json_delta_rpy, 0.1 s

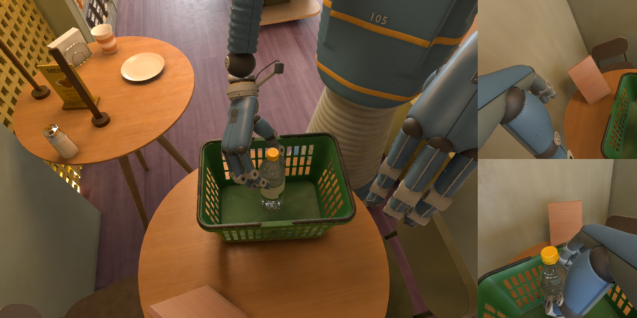R 729 -3 266, -3 63 -77, 100 5 0, 66, tips 27 29 198, 37 121 200, 7 120 200, -22 115 194. L 727 269 555, 0 0 -100, -100 0 0, 154, tips 27 17 196, 37 -167 198, 7 -168 200, -22 -169 194. Camera 1107 243 994, -40 -39 -83, -62 78 -7

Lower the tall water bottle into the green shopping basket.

{"right": {"grip": 0.33}}
